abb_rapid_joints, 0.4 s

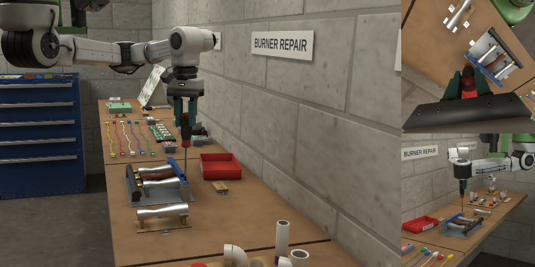R joints -54 82 82 114 -86 -100 -113, 722 -18 243, 0 0 -100, -80 59 0, 31. Torso joints 474. Base. Camera 476 -1125 481, 25 94 -23, 97 -25 1
MoveAbsJ [-53.6,82.5,82.1,113.5,-86.3,-100.1,-112.6], vmax, fine, tool0;
g_MoveTo 30.9;
Set_torso [474.2];
Set_base [0.0,0.0,0.0];

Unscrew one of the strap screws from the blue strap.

MoveAbsJ [-54.0,83.0,82.5,113.9,-86.7,-99.6,-57.2], vmax, fine, tool0;
g_MoveTo 0.2;
